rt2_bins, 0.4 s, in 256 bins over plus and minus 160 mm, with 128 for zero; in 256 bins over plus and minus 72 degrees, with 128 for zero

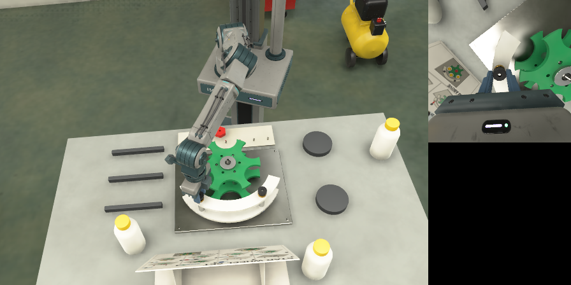R 723 108 127, 0 1 -100, -100 8 0, 29. Base. Camera 1307 450 1259, -56 -26 -79, -34 94 -7

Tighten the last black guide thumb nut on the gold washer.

0 128 128 128 127 128 44 254 128 128 128
